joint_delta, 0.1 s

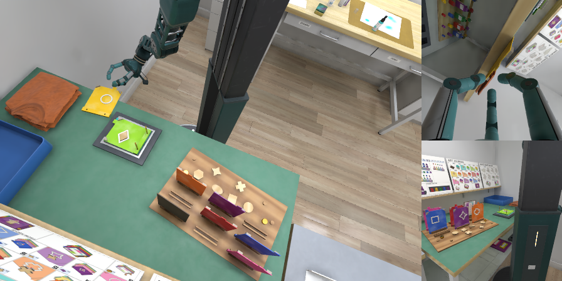R joints 74 18 39 43 -79 -126, 357 -203 8, 82 57 -9, 7 6 100, 28, tips 0 -22 153, 19 11 152, -19 11 152. Torso joints 807. Base. Camera 215 558 863, -25 -39 -89, -95 26 15

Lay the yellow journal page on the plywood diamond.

R488487523497494517501t500501500i500500500m500500500 B500500500
